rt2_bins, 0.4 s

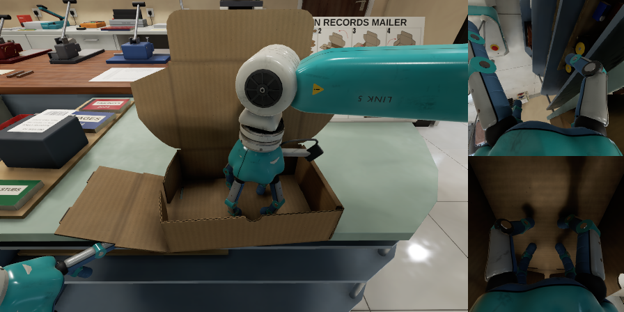R 439 -19 757, 4 7 -100, -77 64 1, 51, tips 0 -32 123, 32 0 122, 0 32 123, -33 0 123. L 307 211 691, 40 -36 -84, 64 77 -3, 111, tips 0 47 125, 98 0 106, 0 -78 121, -96 0 109. Base. Head 1 35. Camera 163 2 1048, 81 2 -58, 3 -100 0

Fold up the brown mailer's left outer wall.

0 128 128 128 128 128 128 152 128 128 128 129 128 128 128 128 128 128 128 128 117 113 156 137 162 159 30 128 128 128 128 128 128 128 128 128 129 128 128 128 128 128 128 128
